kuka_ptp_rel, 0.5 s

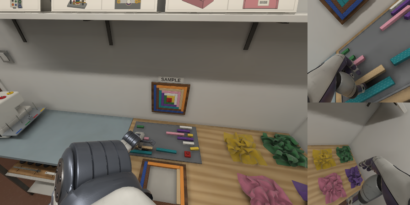R joints 105 10 -74 81 -113 97 -114, 595 35 522, 0 0 -100, 100 0 0, 96, tips 15 -12 123, 21 106 124, 4 106 125, -13 107 122, -28 104 102. L joints -29 18 35 109 10 -57 32, 300 563 28, 3 3 -100, -63 -78 -5, 13, tips 15 -27 124, 15 -67 125, 7 -44 74, -10 -40 66, -22 -39 59. Torso joints 790. Base. Camera 95 75 738, 42 70 -58, 86 -52 0

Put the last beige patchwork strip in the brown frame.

L: PTP_REL {A1 0.16, A2 -0.21, A3 -0.23, A4 -0.55, A5 -0.30, A6 0.56, A7 -0.01}
L: GRIP(6.7)
L: SET_thumb({thumb_x -0.2, thumb_y -4.5, thumb_z 0.0})
L: SET_index({index_x 0.2, index_y 3.7, index_z 0.1})
